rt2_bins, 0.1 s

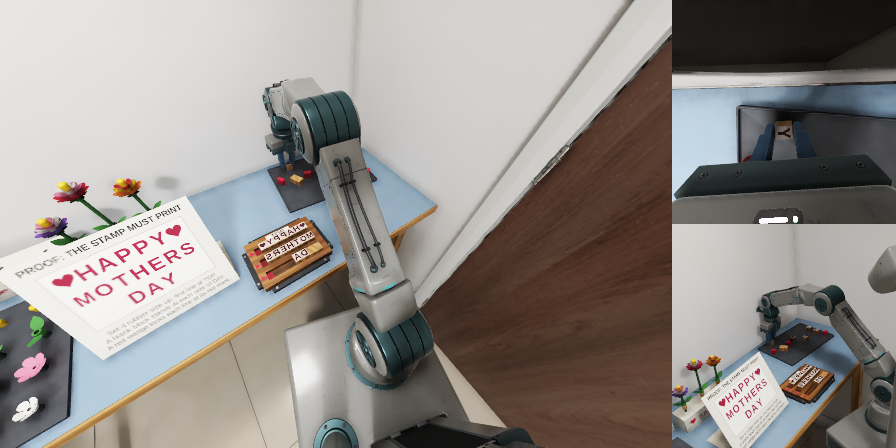R 692 106 29, 9 4 -99, 36 -93 -1, 27. Camera -4 129 532, 59 -18 -79, -28 -96 0

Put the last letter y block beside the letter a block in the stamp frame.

0 128 128 128 128 128 128 255
